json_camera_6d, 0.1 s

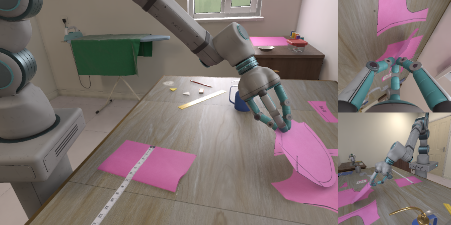R 318 37 632, 48 88 -6, 51 -33 -79, 0, tips 0 -10 181, 8 6 182, -7 6 180. Camera 1220, -5 -89 -45
{"arm": {"position": [0.318, 0.037, 0.632], "rotation": [0.712, -0.350, 0.609, 0.513, -0.333, -0.791], "gripper": 0.000, "thumb": [0.000, -0.010, 0.181], "index": [0.008, 0.006, 0.182], "middle": [-0.007, 0.006, 0.180]}}

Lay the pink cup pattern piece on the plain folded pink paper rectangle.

{"arm": {"position": [0.308, 0.021, 0.625], "rotation": [0.712, -0.352, 0.608, 0.513, -0.332, -0.792], "gripper": 0.000, "thumb": [0.000, -0.002, 0.177], "index": [0.000, 0.000, 0.177], "middle": [-0.001, 0.001, 0.176]}}
